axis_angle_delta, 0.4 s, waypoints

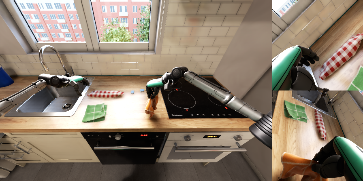R 539 -88 317, 3 5 -100, 49 87 5, 0, tips 14 39 125, 20 54 126, 3 52 126, -13 48 122, -27 49 109. L 622 346 308, 23 -6 -97, -94 24 -24, 73, tips 15 -3 125, 21 -90 125, 4 -91 126, -13 -91 122, -28 -93 108. Base. Head 0 39. Camera 88 0 733, 77 0 -63, 0 -100 0

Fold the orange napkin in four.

right position: 2.5 0.5 0.6; rotation: 0.16 -0.14 -0.98 11.8; thumb: 0.4 2.7 -1.2; index: 0.0 -1.5 -0.6; middle: 0.1 -0.8 -0.4; ring: 0.0 0.0 0.0; little: 0.0 0.0 0.0
left position: 0.0 0.0 0.0; gripper: 7.2; thumb: 0.0 0.0 0.0; index: 0.0 0.0 0.0; middle: 0.0 0.0 0.0; ring: 0.0 0.0 0.0; little: 0.0 0.0 0.0
base: 0.0 0.0 0.0
head: 0.1 0.1
